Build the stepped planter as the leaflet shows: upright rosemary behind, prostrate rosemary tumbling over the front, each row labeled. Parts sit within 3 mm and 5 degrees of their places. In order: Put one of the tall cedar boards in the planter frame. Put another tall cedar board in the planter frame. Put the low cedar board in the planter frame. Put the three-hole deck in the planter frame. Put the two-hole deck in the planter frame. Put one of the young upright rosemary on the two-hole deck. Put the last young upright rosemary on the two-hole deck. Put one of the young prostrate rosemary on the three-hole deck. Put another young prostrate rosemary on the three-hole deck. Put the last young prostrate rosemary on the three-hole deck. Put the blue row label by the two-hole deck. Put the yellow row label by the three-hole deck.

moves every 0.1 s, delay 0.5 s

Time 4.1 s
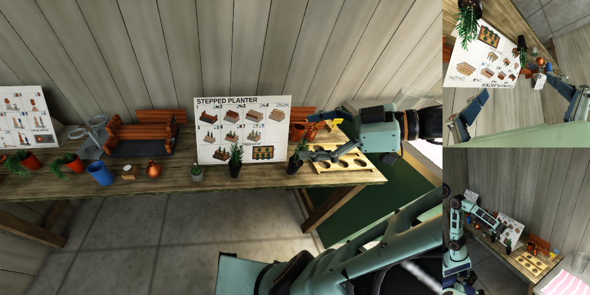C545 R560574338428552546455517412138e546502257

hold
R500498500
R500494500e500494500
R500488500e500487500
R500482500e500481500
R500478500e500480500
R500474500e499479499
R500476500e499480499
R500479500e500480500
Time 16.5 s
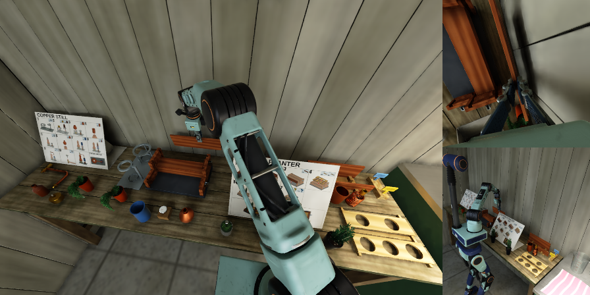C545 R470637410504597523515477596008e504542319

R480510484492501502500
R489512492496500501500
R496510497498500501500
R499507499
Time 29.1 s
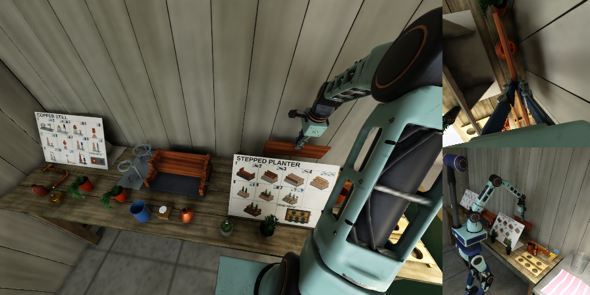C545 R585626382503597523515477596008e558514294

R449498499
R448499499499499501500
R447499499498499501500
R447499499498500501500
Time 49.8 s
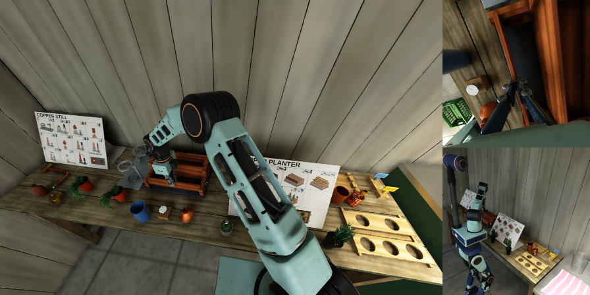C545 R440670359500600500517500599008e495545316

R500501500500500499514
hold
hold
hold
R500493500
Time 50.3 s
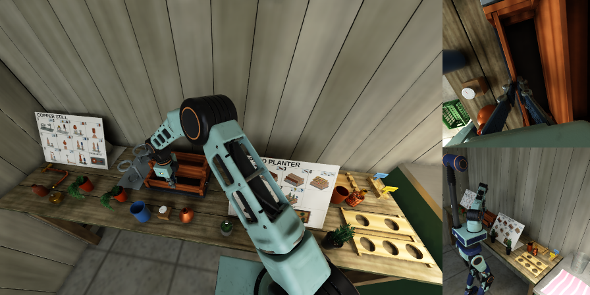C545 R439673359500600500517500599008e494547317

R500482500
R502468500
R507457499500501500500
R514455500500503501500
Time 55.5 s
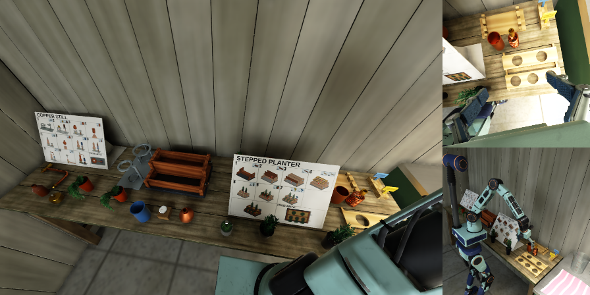C545 R658636295503594533600500493138e585517270

R503549498500501499500e524527498
R501543499e520524498
R500532500
R500520500
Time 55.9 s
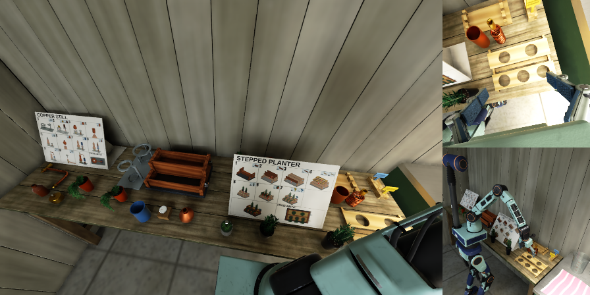C545 R667650289504594534599501486138e598527270

R500511500
R500505500
hold
hold
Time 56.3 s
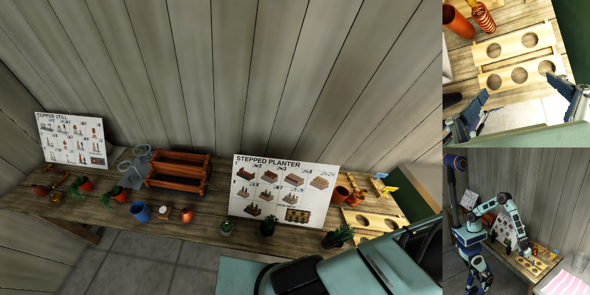C545 R669673287504594534599501485138e610540269

R500500500
hold
hold
hold
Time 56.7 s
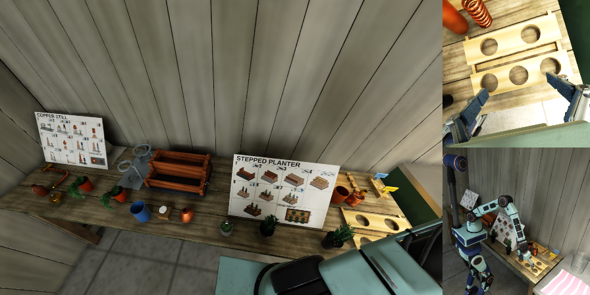C545 R669677288505594533599500485138e611542269

hold
R500500499
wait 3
R504502505
R508505509500499500500
R507511510
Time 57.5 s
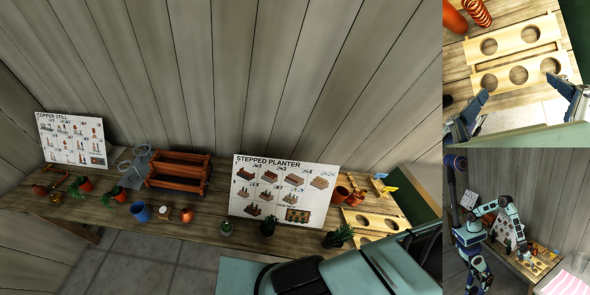C545 R669677287505594533599500485138e611542269

R504515507
R502514505
R501511505
R500508503
R500505502
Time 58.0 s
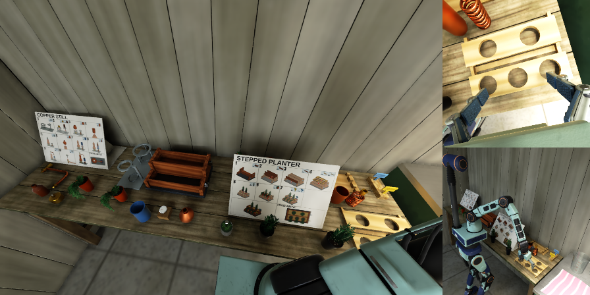C545 R671678289505594534599500485138e612544270

hold
hold
R500500500500500500460
R500500500500500500460
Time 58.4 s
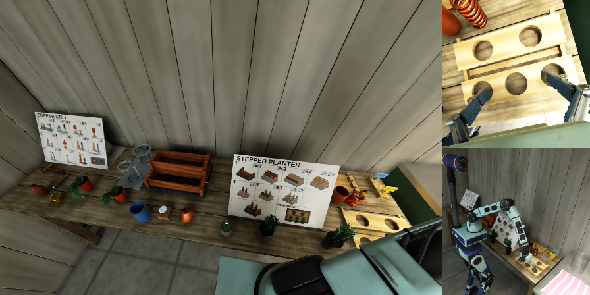C545 R672684292505594533599500486138e615549271

R500500500500500500460
R500500500500500500460
R500500500500500500460
R500500500500500500490
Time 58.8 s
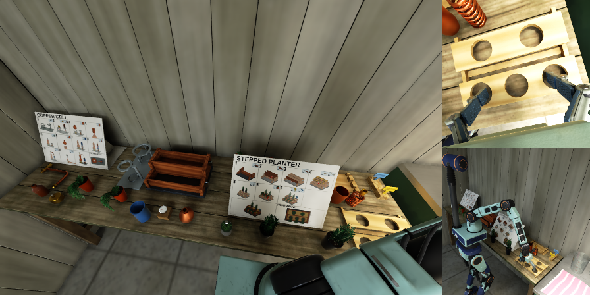C545 R672685293505594533599500486138e615549271

R500500500500500500490
R500500500500500500490
hold
hold
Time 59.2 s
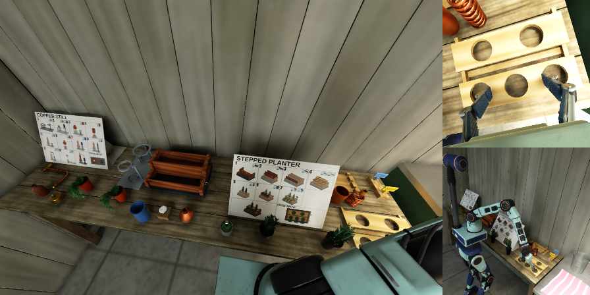C545 R672685293505594534599500486116e615549271

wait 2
R500488500
R500475500
R499461500
R499451501
R498447501e476470505
R497447502e474471505
R495448505e474473503
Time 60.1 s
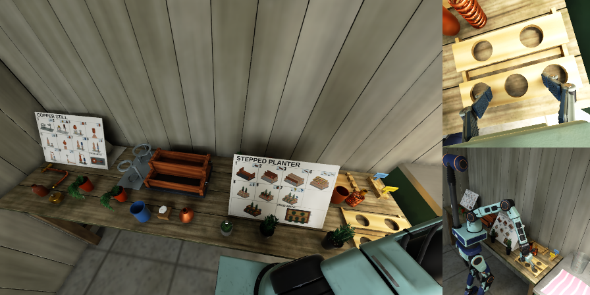C545 R672684293505594534599500486115e614548271

R492450507e473474502
R488453509
R483460513
R477471518
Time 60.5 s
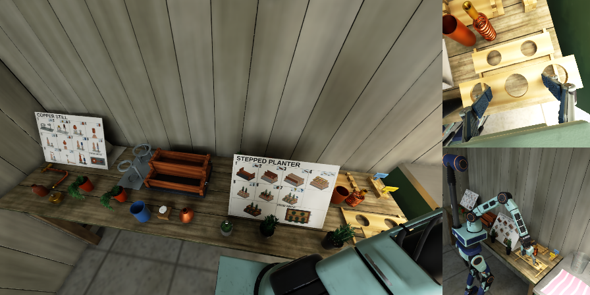C545 R671664293506594534599499486115e606535272

R472482523
R466488527
R462487530
R461486531
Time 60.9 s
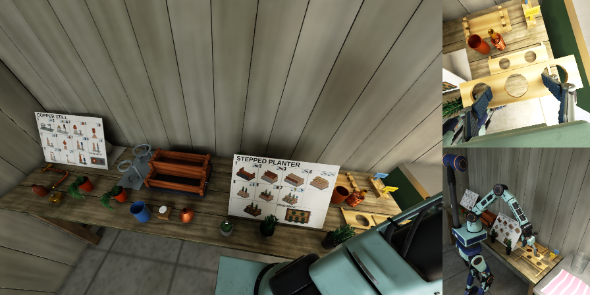C545 R668642296505594534599499486115e593524273

R460487531
R459487532500499500500
R459486532
R459486531
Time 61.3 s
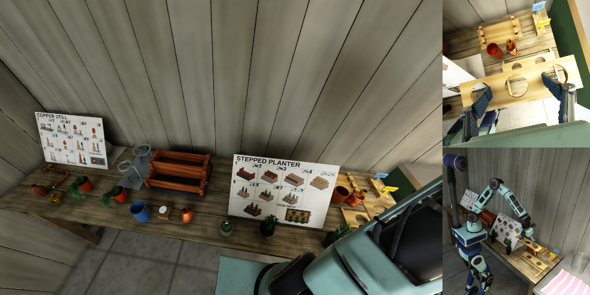C545 R655632305505594534599500486115e580515274

R460486532
R460486532
R459487532
R460487531
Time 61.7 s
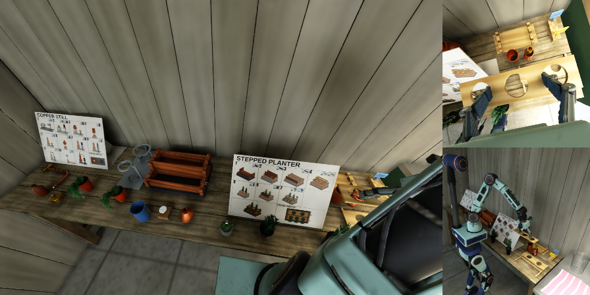C545 R638626319506594534599499486115e566509273

R461487531
R460487531
R459487531500499500500
R457488529
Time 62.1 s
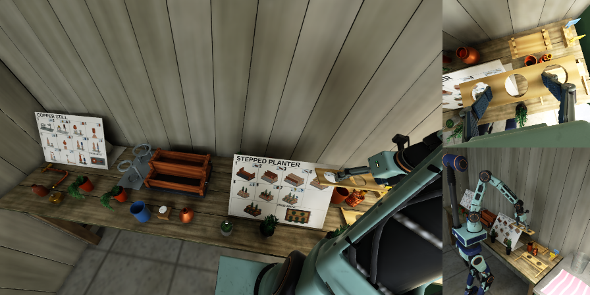C545 R620620333505594534599499486115e555505270

R456490526
R454491524
R453493522
R452496519
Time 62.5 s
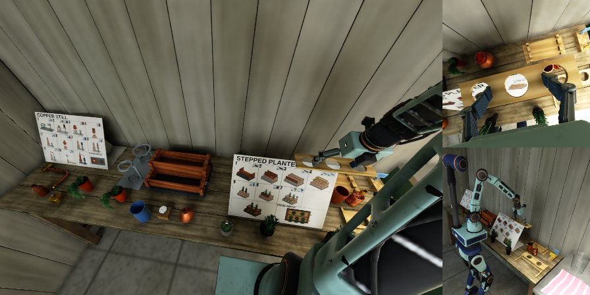C545 R602615346505594534599500486115e548503267

R451497516
R449499513
R449501510501499500500
R448503507
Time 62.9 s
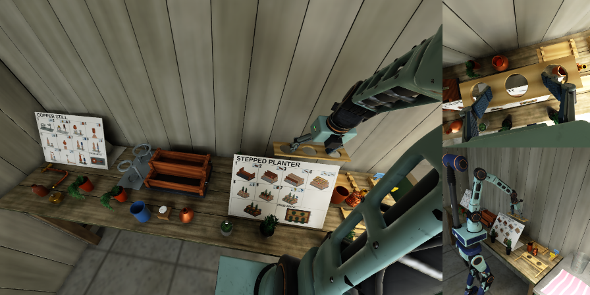C545 R580610359505594534599500487115e543502265

R447504504
R448506501
R448507499
R448508498
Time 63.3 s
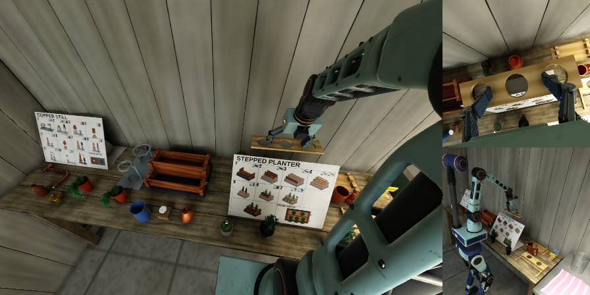C545 R561609365505594534599500487115e540502265

R449508498
R448508499
R448508499
R447508499
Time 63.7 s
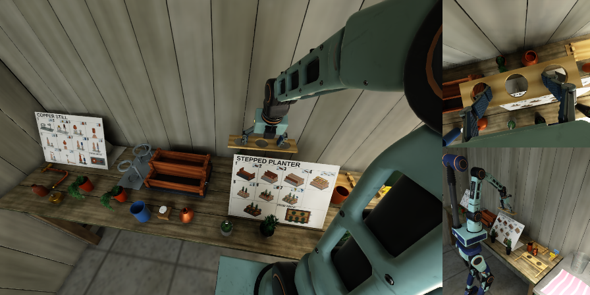C545 R538611367505594534599499487115e537502266

R448508498
R448507499
R447508499
R447508499500499500500
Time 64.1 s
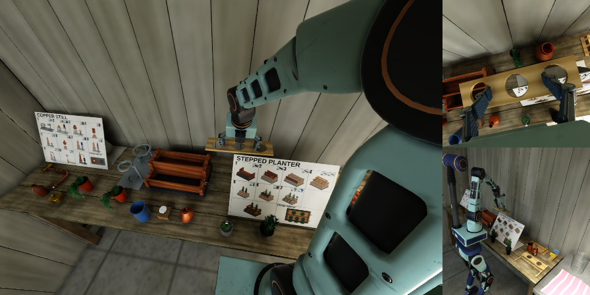C545 R515614366505594534599499487115e533503270

R447508498
R447508498501499501500
R448508499
R451507499
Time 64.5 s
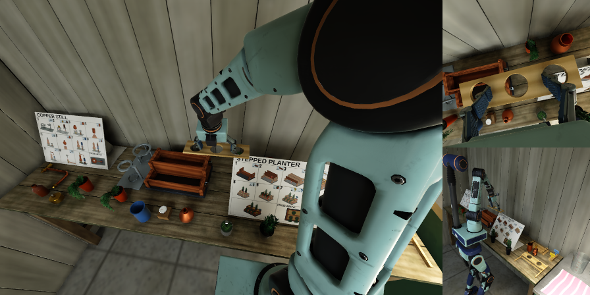C545 R492618365505594534599500487115e526506277

R454508499
R462515499
R470524499
R478536499
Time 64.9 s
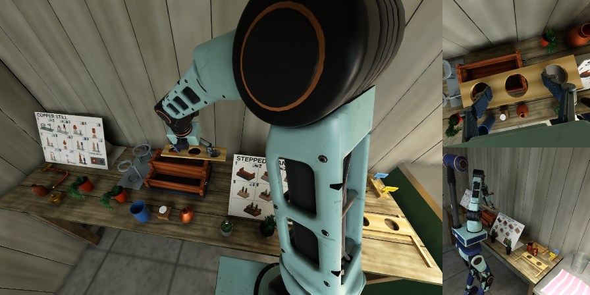C545 R468621365505594534599499488115e516511285

R484546499
R489552500
R493553500
R497552499
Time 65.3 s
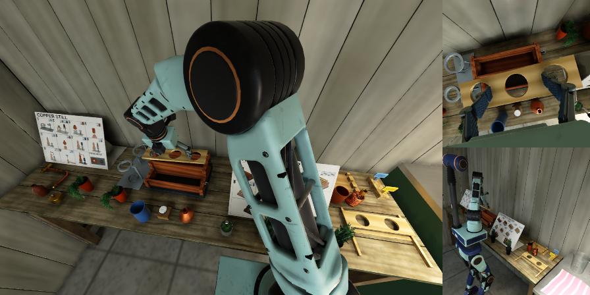C545 R449626364505594534599499488115e505517291

R499549499
R500536500
R500525500
R500515500
